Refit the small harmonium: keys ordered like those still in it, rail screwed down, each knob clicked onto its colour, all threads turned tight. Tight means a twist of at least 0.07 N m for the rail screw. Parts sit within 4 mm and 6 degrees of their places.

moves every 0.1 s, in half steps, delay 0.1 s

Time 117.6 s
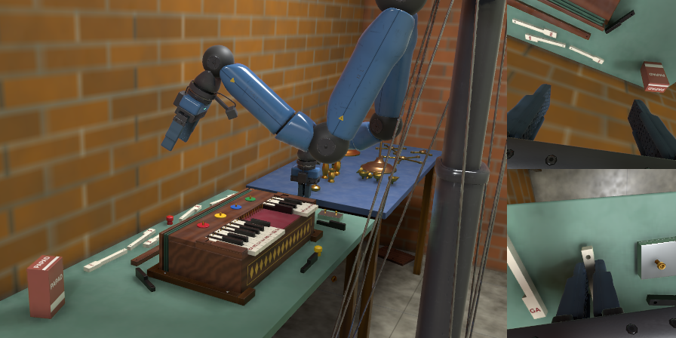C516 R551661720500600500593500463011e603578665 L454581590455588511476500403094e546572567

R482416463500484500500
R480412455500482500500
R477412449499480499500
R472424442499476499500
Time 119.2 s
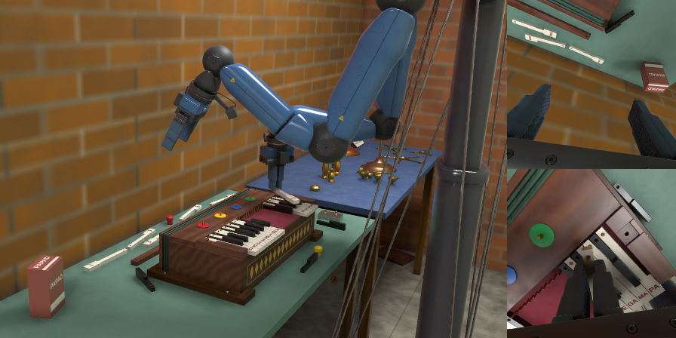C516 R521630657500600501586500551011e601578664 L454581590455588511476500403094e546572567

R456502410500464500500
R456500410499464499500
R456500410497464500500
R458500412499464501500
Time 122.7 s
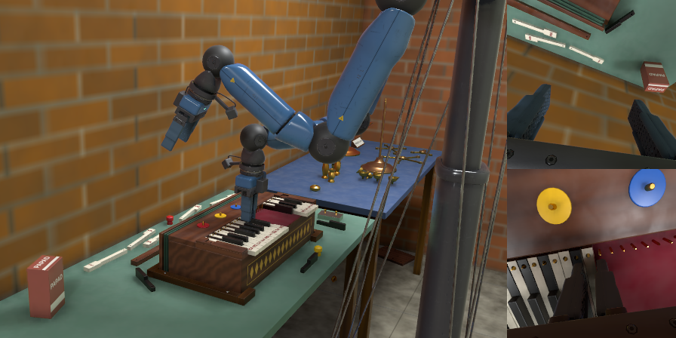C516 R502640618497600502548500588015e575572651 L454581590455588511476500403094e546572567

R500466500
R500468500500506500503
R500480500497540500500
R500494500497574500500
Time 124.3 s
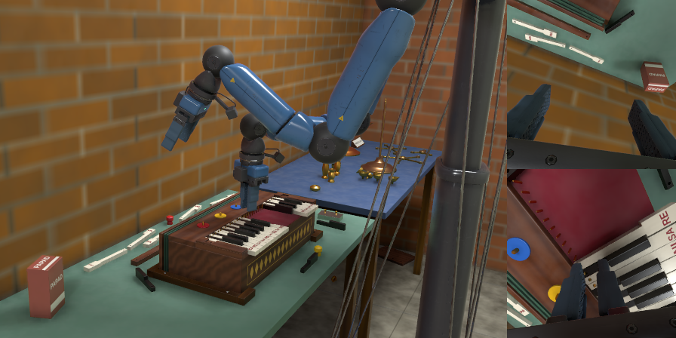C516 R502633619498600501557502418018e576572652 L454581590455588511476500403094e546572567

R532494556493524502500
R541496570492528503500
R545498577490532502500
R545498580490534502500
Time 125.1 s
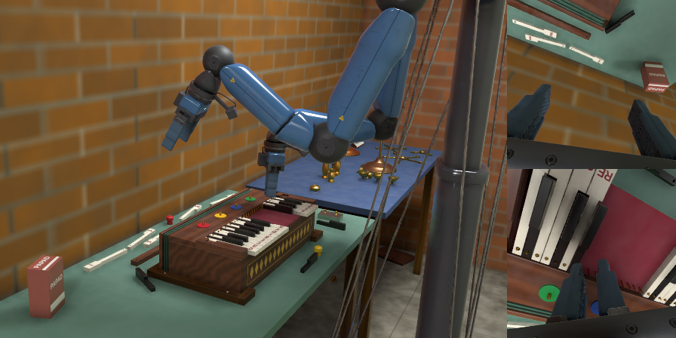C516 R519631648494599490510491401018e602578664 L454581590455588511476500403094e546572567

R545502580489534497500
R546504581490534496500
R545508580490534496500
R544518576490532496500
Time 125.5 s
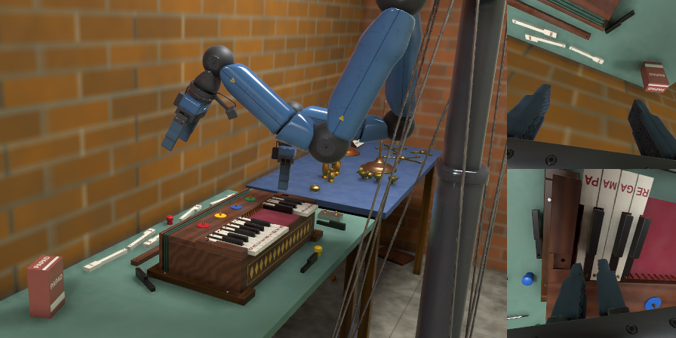C516 R529631666492598483483482403018e613577663 L454581590455588511476500403094e546572567

R538536565493528496500
R529554550494520497500
R517574531497512497500
R506584514
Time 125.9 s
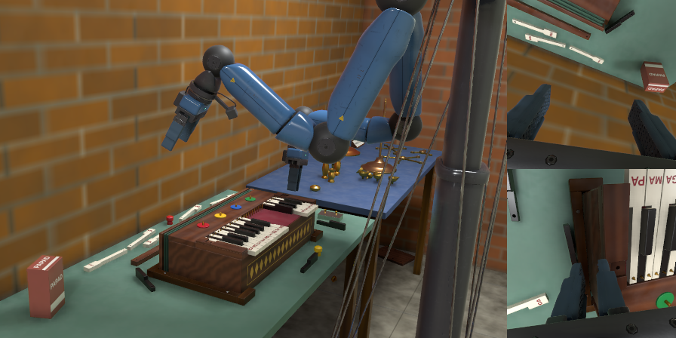C516 R538639680490597478463475410018e616577658 L454581590455588511476500403094e546572567

R501576504
R501556501
R500528500
R500508500
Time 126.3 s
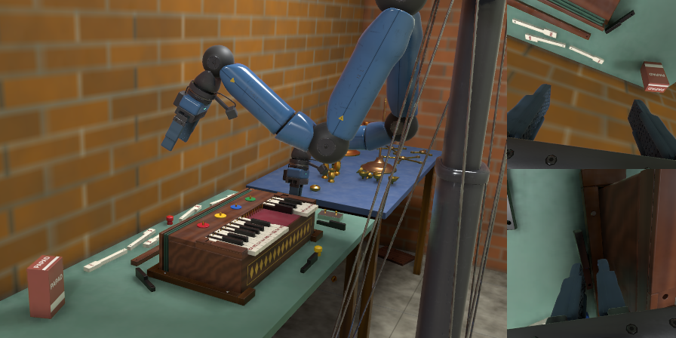C516 R539655682490597477461475411018e613577659 L454581590455588511476500403094e546572567

hold
hold
R500510500500502500500
R500522500
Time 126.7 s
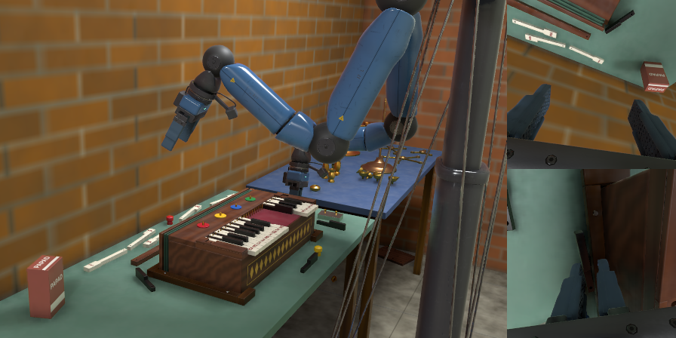C516 R539656682490597478461476411018e613577660 L454581590455588511476500403094e546572567

R500528500
R500530500
R499526501
R499520501
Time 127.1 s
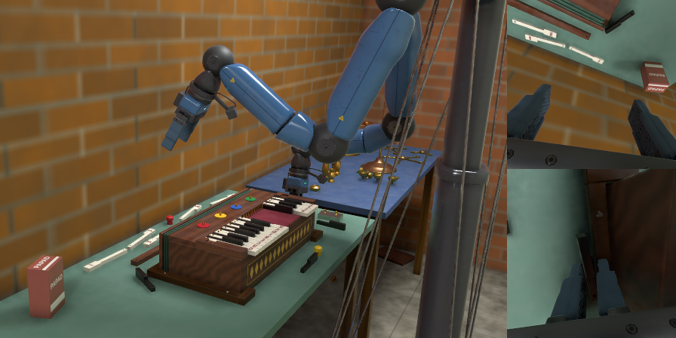C516 R539663682490597478460476412018e611577660 L454581590455588511476500403094e546572567

R500512500
R501506499
hold
hold
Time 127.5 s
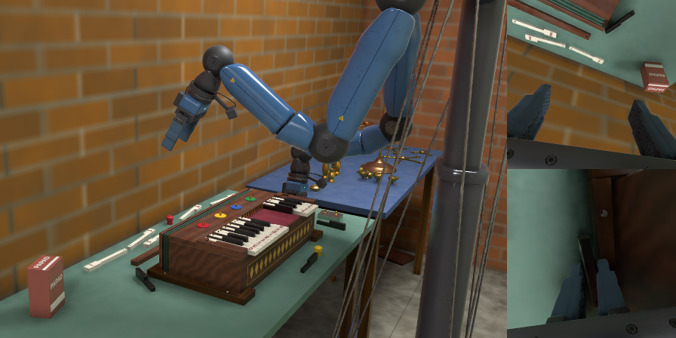C516 R538666682490597478460476412018e610577661 L454581590455588511476500403094e546572567

R500500500
hold
R500500500500500500482
hold
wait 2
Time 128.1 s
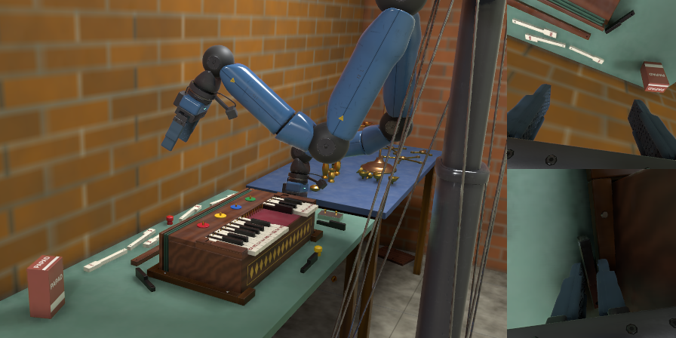C516 R539666682490597478460476412016e610577661 L454581590455588511476500403094e546572567

hold
hold
R501500501
R504500510
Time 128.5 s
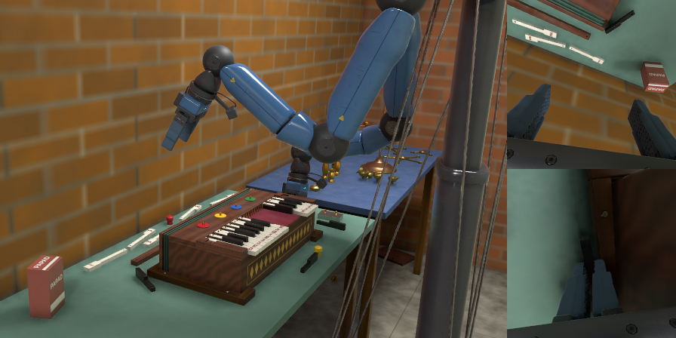C516 R539666682490597478460476412010e610577661 L454581590455588511476500403094e546572567

R509502520
R512502525
R512502525
R506502517
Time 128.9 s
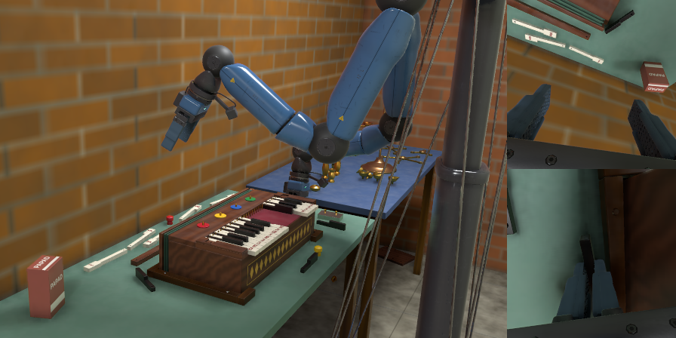C516 R540666685490597477460475412010e609577661 L454581590455588511476500403094e546572567

R502500507501500499510
R500500503501500499508
hold
hold
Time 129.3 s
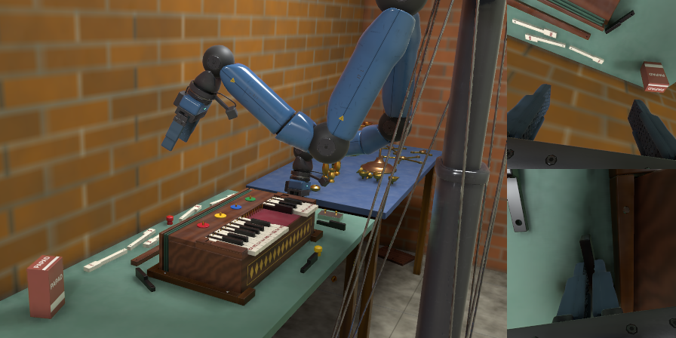C516 R541666688490597477460475412010e609577661 L454581590455588511476500403094e546572567

R500500500
hold
hold
R500492500
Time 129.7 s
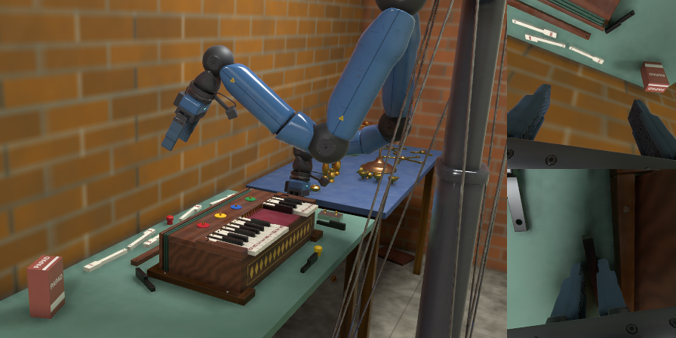C516 R541666688491597478460476412018e609577661 L454581590455588511476500403094e546572567

R500486500503500500500
R501486499513500496500
R501488499524500490500
R500490500528500488500
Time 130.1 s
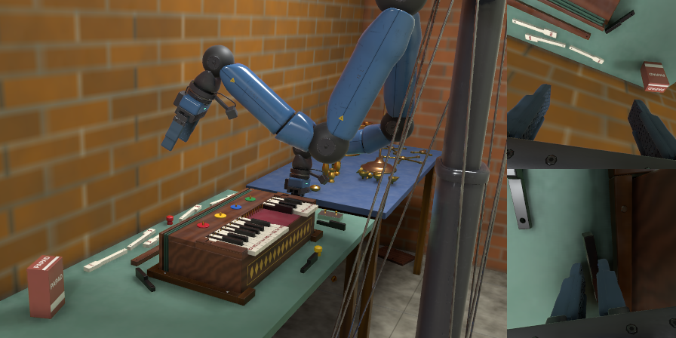C516 R541663688493599485460483410018e610577660 L454581590455588511476500403094e546572567

R500492500525500488500
R500494500515500493500
hold
hold
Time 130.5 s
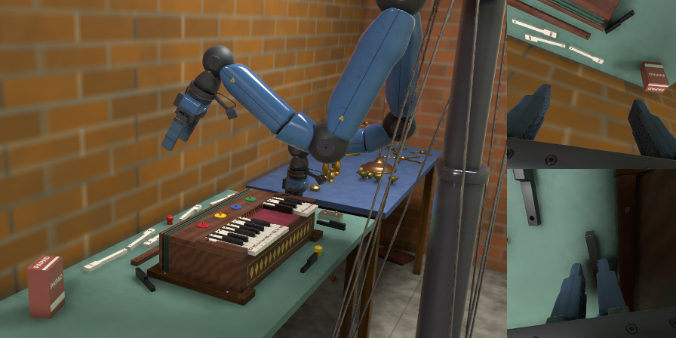C516 R541662688500600500459500409018e612577661 L454581590455588511476500403094e546572567

R499510496
R497520492
R496518493
R497510497
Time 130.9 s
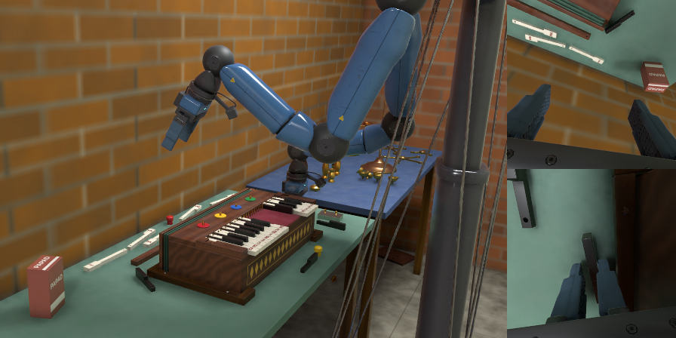C516 R541665687500600500459500409018e611577662 L454581590455588511476500403094e546572567

hold
R501502499
hold
hold
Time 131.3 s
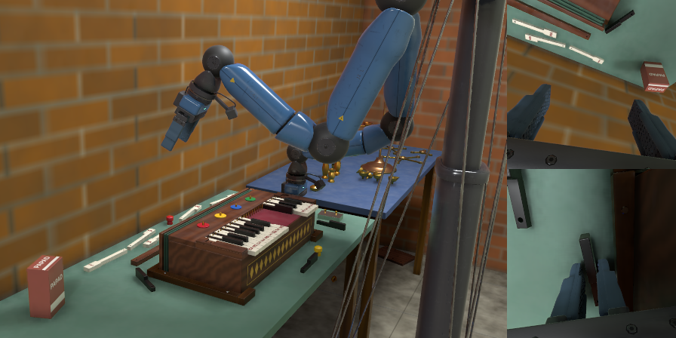C516 R540666686500600500459500409018e611577662 L454581590455588511476500403094e546572567

R500498500500502500482
hold
hold
hold
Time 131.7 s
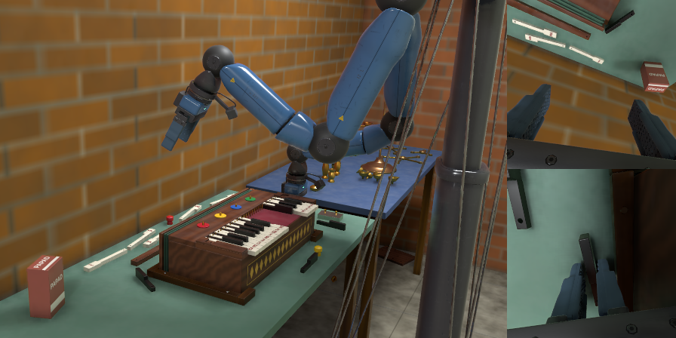C516 R540665686500600500458500409011e611577662 L454581590455588511476500403094e546572567

hold
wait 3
R501486499
R501468499
R499448499
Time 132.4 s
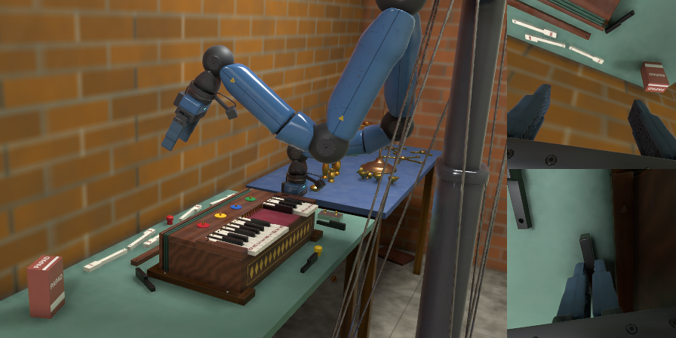C516 R540664686500600500458500409010e611577662 L454581590455588511476500403094e546572567

R497432494
R496420487
R493414482
R490410476
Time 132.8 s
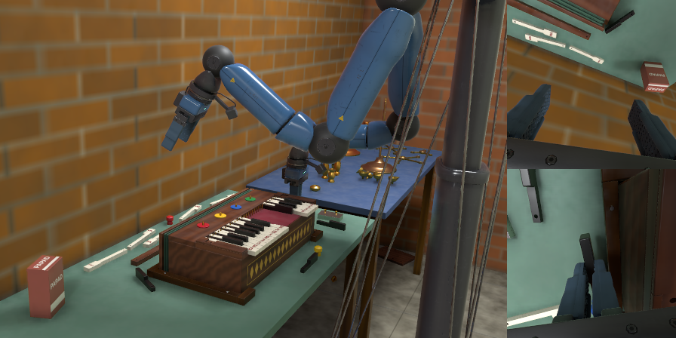C516 R540650685500600500458500409010e615577661 L454581590455588511476500403094e546572567

R485412469
R481428454
R474446438500502500500
R466468423500504500500
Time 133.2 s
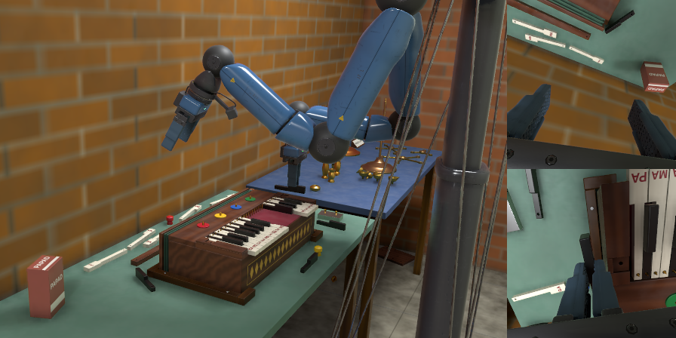C516 R537631677500600500458500409010e615577662 L454581590455588511476500403094e546572567

R462486413
R460496409499502499500
R459500407497502500500
R460502406497504500500
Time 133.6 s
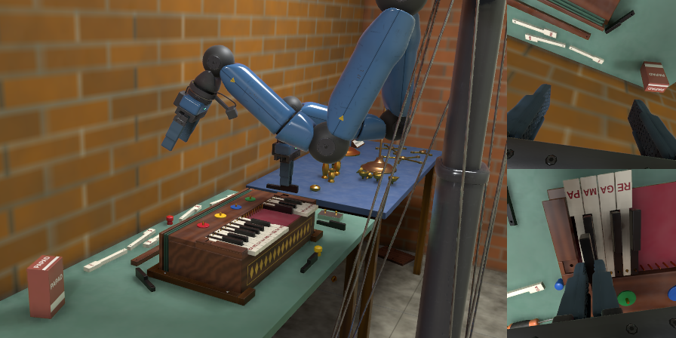C516 R529627659500600501456501410010e608577665 L454581590455588511476500403094e546572567

R460500406
R459500407499502501500
R459500407499502501500
R460500409500504500500
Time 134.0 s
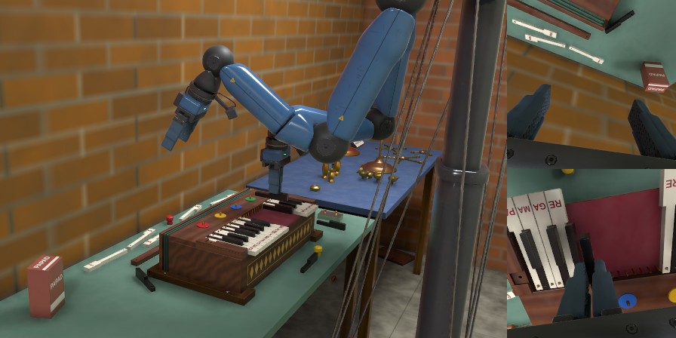C516 R520627639500600501454500411010e596577662 L454581590455588511476500403094e546572567

R463502414
R472508434497502500500
R482512455
R491514477
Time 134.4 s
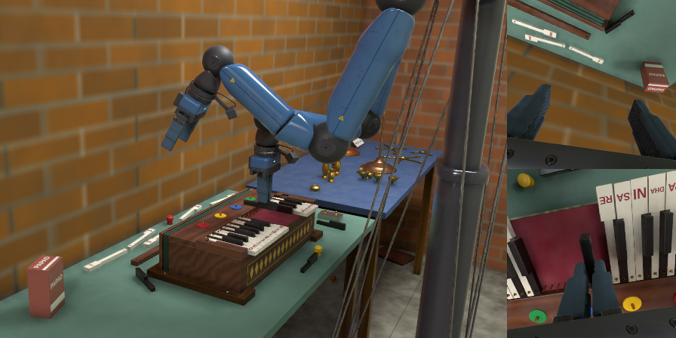C516 R512628621500600501452501412010e584575655 L454581590455588511476500403094e546572567

R497512494
R500508500
hold
hold
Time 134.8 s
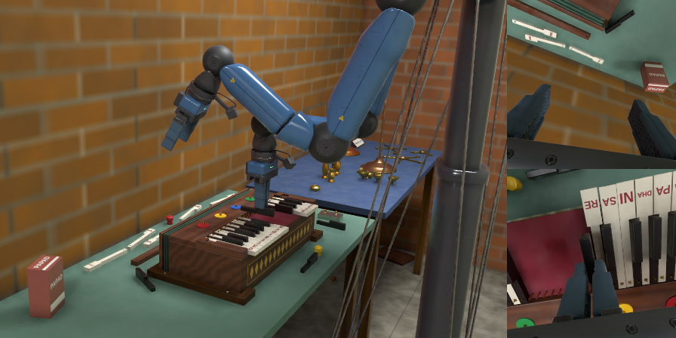C516 R511631618500600500452500412010e582574654 L454581590455588511476500403094e546572567

hold
R500504500
R500510500
R500516500501500501500
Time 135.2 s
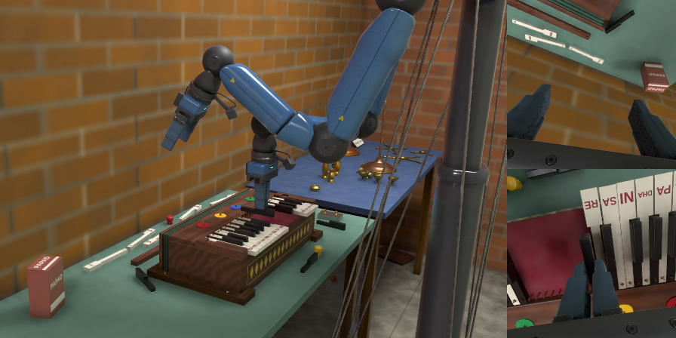C516 R511631618500600500452500412010e582574654 L454581590455588511476500403094e546572567

R500520500
R501518501
R500514500499500499500
R500510500496500493500
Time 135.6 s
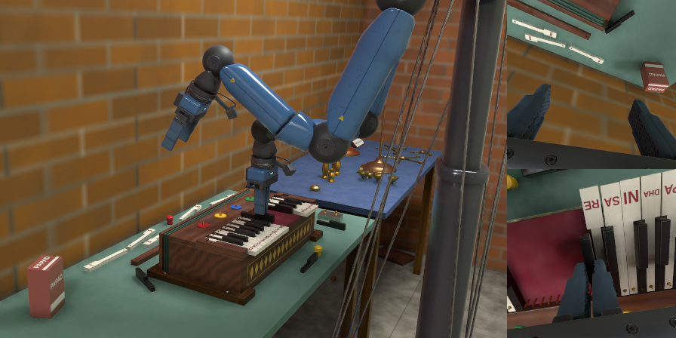C516 R511635618500600500452500412010e582574654 L454581590455588511476500403094e546572567

R497506500494500489500
R496502501497500492500
R500502500499500496500
hold
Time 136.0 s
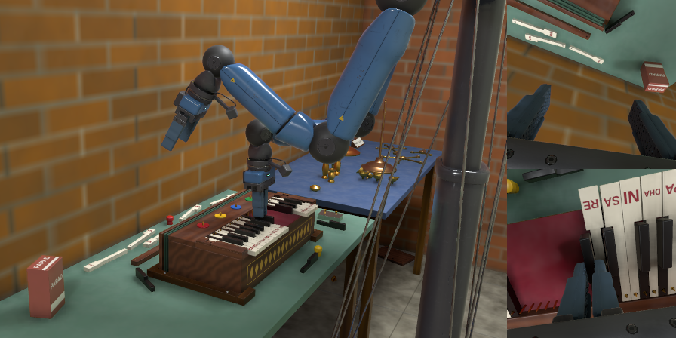C516 R510637618506600497452501412010e579574653 L454581590455588511476500403094e546572567

R500500500
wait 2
R500500500500500500510
R500500500500500500504
hold
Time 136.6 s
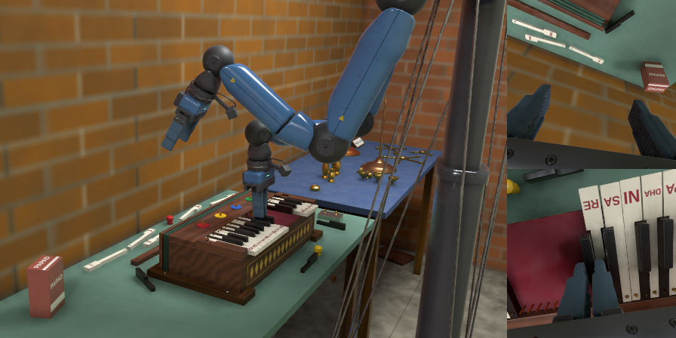C516 R510637618506600497452500412010e579574653 L454581590455588511476500403094e546572567

hold
hold
R500498500
hold
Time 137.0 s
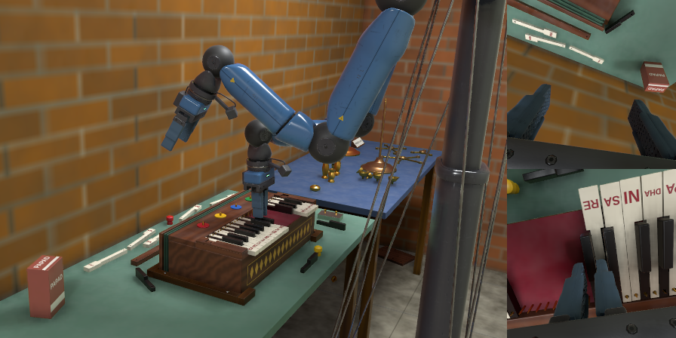C516 R510637618506600497452500412014e579574653 L454581590455588511476500403094e546572567

hold
hold
R500488500
R500476503
R504470515500506500500
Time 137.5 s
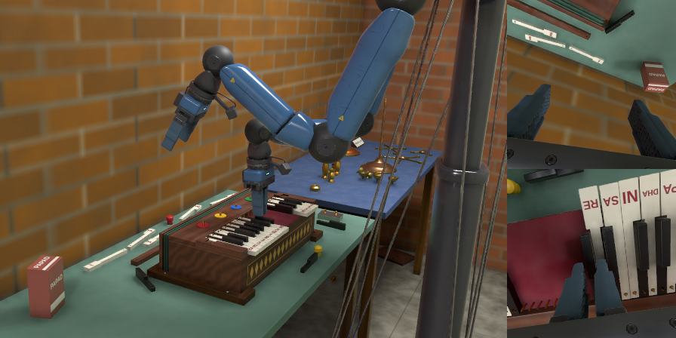C516 R510635618506600497452500412014e579574653 L454581590455588511476500403094e546572567

R508470532500512500513
R511482561500518500500
R513492585503526500500
R517500600503532500500
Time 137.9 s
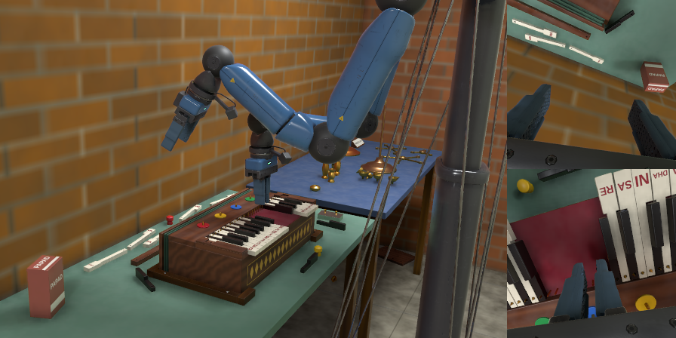C516 R512630628506600496443500418014e583575656 L454581590455588511476500403094e546572567

R518504604503534500500
R518504604504534501500
R517504606504534501500
R517504606503534500500
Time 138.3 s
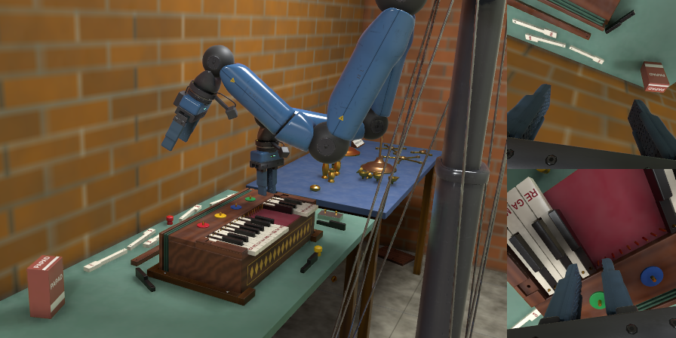C516 R516631651504600497423501436027e592577663 L454581590455588511476500403094e546572567

R517504606503534500500
R517506606504534501500
R516506604504534501500
R516512604503534500500
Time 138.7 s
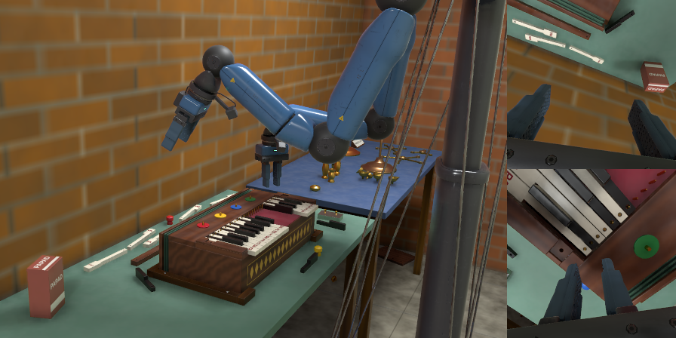C516 R520632675503600497409502458027e597577665 L454581590455588511476500403094e546572567

R516520604503534500500
R516530602504532501500
R516538599504530501500
R514542597503532500500
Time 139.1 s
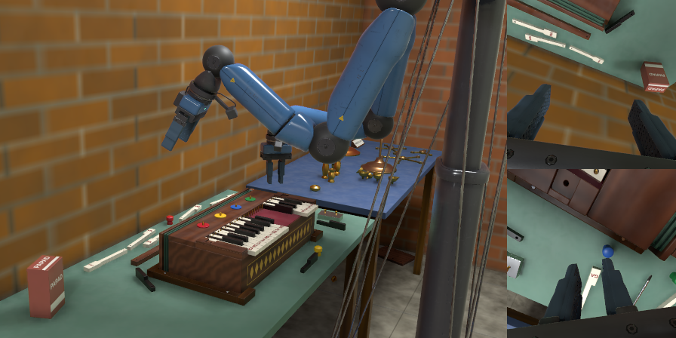C516 R524637697502600498402502483027e597577667 L454581590455588511476500403094e546572567

R514544597503532500500
R514544597503530503500
R514544597503530503500
R513544596503530500500
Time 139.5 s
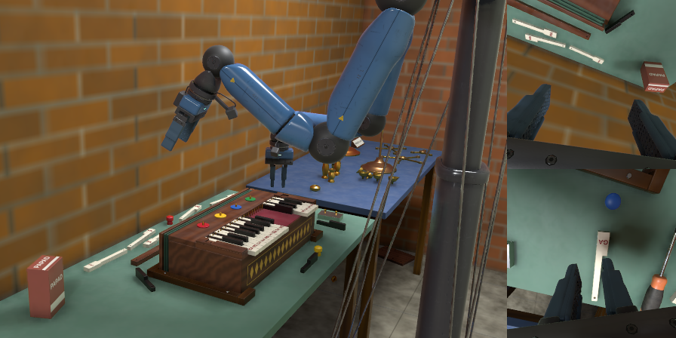C516 R528647719501600499400501507027e592577672 L454581590455588511476500403094e546572567

R511542592503530500500
R511538575501524501500
R508532552501516501500
R503522528501510501500
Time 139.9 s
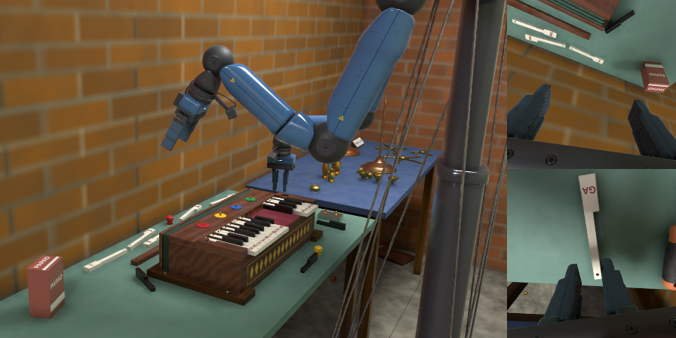C516 R531656737500600499404501527027e585574682 L454581590455588511476500403094e546572567

R500512511
R499506501
hold
hold
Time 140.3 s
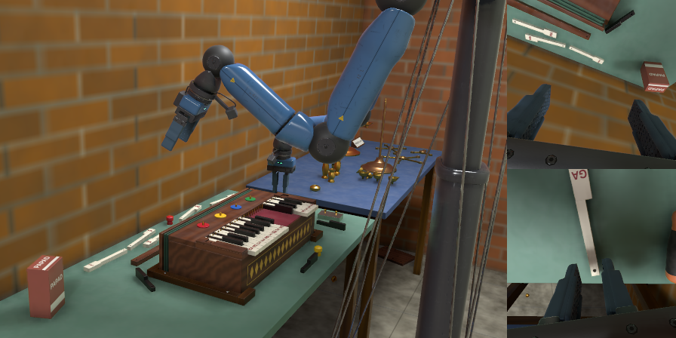C516 R531659739500600499405500530027e583573685 L454581590455588511476500403094e546572567

hold
R500518500
R500534500501500499500
R499534501
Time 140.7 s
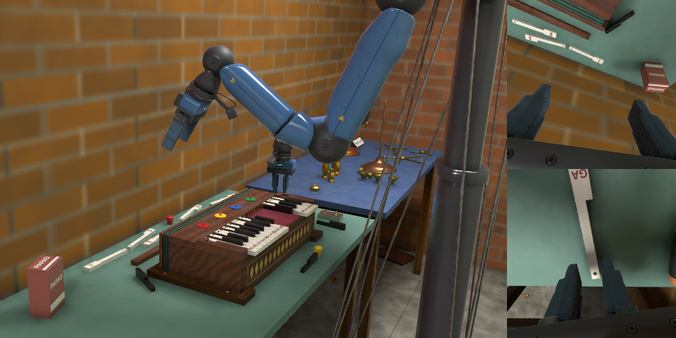C516 R531662739500600499405500530027e583573686 L454581590455588511476500403094e546572567

R499530501
R500522500
R499512501
hold
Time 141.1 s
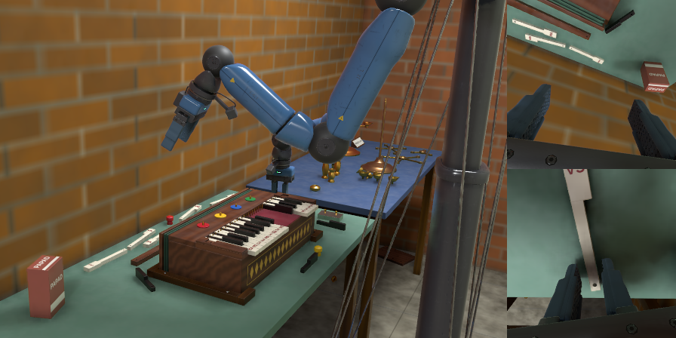C516 R531668739501600500405501530027e580571689 L454581590455588511476500403094e546572567

hold
R501500499
hold
R501500499500500500473
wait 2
